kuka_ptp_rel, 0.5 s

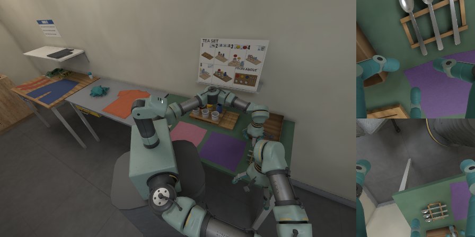R joints 97 43 -75 119 -124 132 120, 410 -192 197, 0 0 -100, 0 100 0, 142, tips 0 -82 147, 71 41 147, -71 41 147. L joints 96 20 -100 75 -115 100 -99, 589 111 79, 1 1 -100, -53 -85 -1, 56, tips 0 37 139, 31 -18 137, -31 -18 137. Torso joints 270. Base. Camera 120 -455 892, 5 75 -66, 98 -18 -13

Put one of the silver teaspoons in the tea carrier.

L: PTP_REL {A1 -0.81, A2 -5.18, A3 -0.52, A4 -7.16, A5 1.44, A6 -0.74, A7 -7.75}
L: GRIP(43.3)
L: SET_thumb({thumb_x 0.0, thumb_y -4.3, thumb_z -3.8})
L: SET_index({index_x -5.5, index_y 3.1, index_z -2.7})
L: SET_middle({middle_x 5.7, middle_y 3.3, middle_z -2.6})
